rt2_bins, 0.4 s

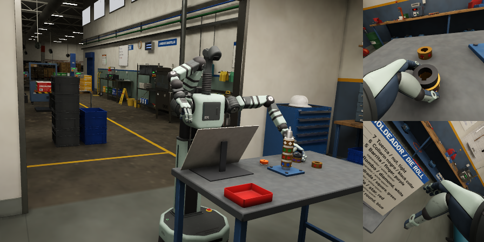R 385 -350 295, 0 0 -100, 100 0 0, 81, tips 13 -10 103, 18 89 104, 3 90 105, -11 90 102. L 481 463 16, 32 -56 -77, -87 -50 0, 57, tips 14 -3 105, 20 -72 105, 6 -73 105, -8 -36 47. Base. Camera 1774 -1180 546, -85 50 -16, 49 87 5

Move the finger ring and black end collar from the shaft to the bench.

0 128 128 128 128 128 128 0 128 128 128 128 128 128 128 128 128 128 128 128 128 127 153 128 128 128 18 127 135 128 128 119 128 128 118 128 128 129 131 128 128 128
